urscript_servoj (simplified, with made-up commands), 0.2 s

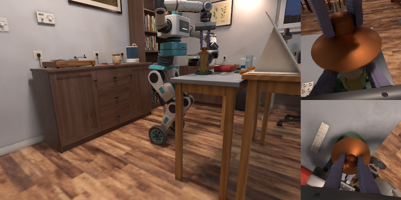R joints 116 60 -112 107 -78 87 -71, 438 -310 919, 0 0 -100, -91 -41 0, 29. L joints 71 -10 -101 59 -53 20 -57, 438 -329 811, 0 -88 -47, -100 0 0, 55. Torso joints 300. Base. Camera 853 -1544 872, -57 79 -24, 82 58 -3
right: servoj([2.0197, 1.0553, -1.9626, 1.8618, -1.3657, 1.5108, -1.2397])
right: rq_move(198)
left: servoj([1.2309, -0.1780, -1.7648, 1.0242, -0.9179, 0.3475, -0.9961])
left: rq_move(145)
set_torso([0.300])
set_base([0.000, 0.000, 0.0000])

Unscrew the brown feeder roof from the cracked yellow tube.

right: servoj([1.9850, 1.0642, -1.9111, 1.8638, -1.3762, 1.5350, -1.7498])
right: rq_move(216)
left: servoj([1.2309, -0.1803, -1.7690, 1.0212, -0.9186, 0.3485, -0.9928])
left: rq_move(153)
